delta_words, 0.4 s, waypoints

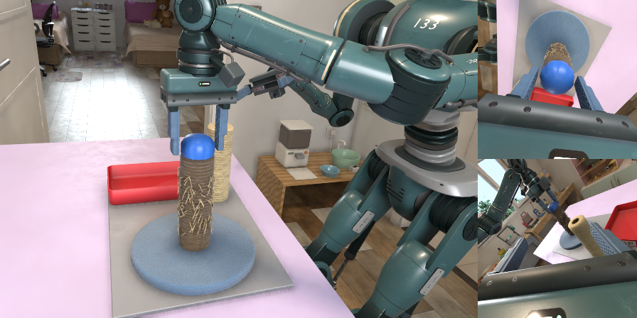R 66 217 902, -42 7 -91, -80 44 40, 110. L -50 239 579, 1 100 0, -92 1 -40, 65. Base. Camera 466, 3 41 91, 100 -8 0

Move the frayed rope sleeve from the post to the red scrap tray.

R right 0 L right 1 cw 52 B500500500
